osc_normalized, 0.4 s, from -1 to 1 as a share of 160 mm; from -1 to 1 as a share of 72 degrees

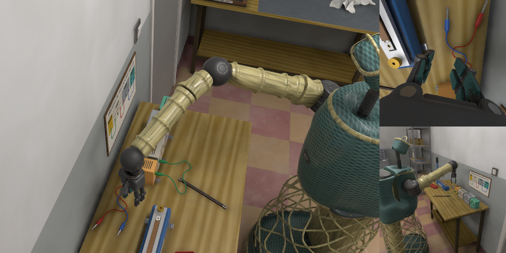R 911 62 123, -1 -1 -100, 72 -70 0, 48. Camera 930 1011 1518, -15 -68 -72, -99 13 8

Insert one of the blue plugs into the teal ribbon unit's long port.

[0.224, 0.301, -0.240, 0.000, 0.005, 0.197, 0.14]
